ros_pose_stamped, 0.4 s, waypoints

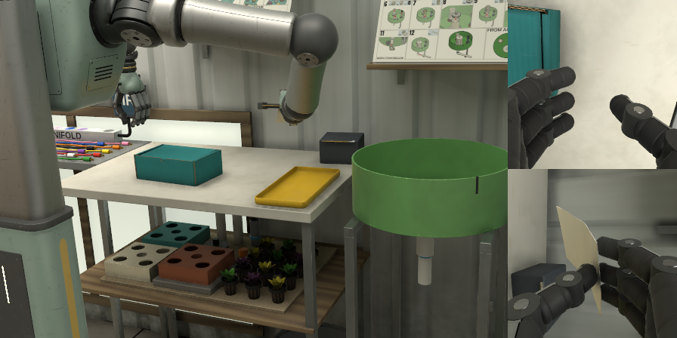R 620 -317 1021, 87 45 -21, 19 9 98, 0, tips 0 -4 142, 23 11 147, 0 9 145, -23 11 146. L 533 176 984, -1 2 -100, 5 100 2, 30, tips 0 24 145, 23 -23 146, 0 -23 146, -23 -23 147. Base. Camera -1055 -1047 1371, 86 44 -28, 44 -90 -6
right_pose: {position: {x: 0.6200, y: -0.3171, z: 1.0207}, orientation: {x: 0.407, y: 0.664, z: 0.536, w: 0.326}}
right_gripper: {position: 0.0000}
right_thumb: {thumb_x: 0.0000, thumb_y: -0.0039, thumb_z: 0.1416}
right_index: {index_x: 0.0230, index_y: 0.0113, index_z: 0.1468}
right_middle: {middle_x: 0.0000, middle_y: 0.0087, middle_z: 0.1448}
right_ring: {ring_x: -0.0230, ring_y: 0.0111, ring_z: 0.1462}
left_pose: {position: {x: 0.5332, y: 0.1764, z: 0.9844}, orientation: {x: -0.024, y: -1.000, z: -0.008, w: 0.004}}
left_gripper: {position: 0.0295}
left_thumb: {thumb_x: 0.0000, thumb_y: 0.0243, thumb_z: 0.1447}
left_index: {index_x: 0.0230, index_y: -0.0228, index_z: 0.1464}
left_middle: {middle_x: 0.0000, middle_y: -0.0229, middle_z: 0.1464}
left_ring: {ring_x: -0.0230, ring_y: -0.0228, ring_z: 0.1466}
base: {forward: 0.0000, left: 0.0000, turn_left: 0.000}

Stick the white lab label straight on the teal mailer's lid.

right_pose: {position: {x: 0.5614, y: -0.2105, z: 1.0191}, orientation: {x: 0.254, y: 0.735, z: 0.595, w: 0.204}}
right_thumb: {thumb_x: 0.0000, thumb_y: 0.0053, thumb_z: 0.1370}
right_index: {index_x: 0.0230, index_y: 0.0109, index_z: 0.1467}
right_middle: {middle_x: 0.0000, middle_y: -0.0044, middle_z: 0.1387}
right_ring: {ring_x: -0.0230, ring_y: 0.0112, ring_z: 0.1461}
left_pose: {position: {x: 0.5331, y: 0.1763, z: 0.9843}, orientation: {x: -0.024, y: -1.000, z: -0.008, w: 0.004}}
left_gripper: {position: 0.0296}
left_thumb: {thumb_x: 0.0000, thumb_y: 0.0251, thumb_z: 0.1447}
left_index: {index_x: 0.0230, index_y: -0.0230, index_z: 0.1465}
left_middle: {middle_x: 0.0000, middle_y: -0.0224, middle_z: 0.1466}
left_ring: {ring_x: -0.0230, ring_y: -0.0229, ring_z: 0.1466}
base: {forward: -0.0001, left: 0.0000, turn_left: 0.000}
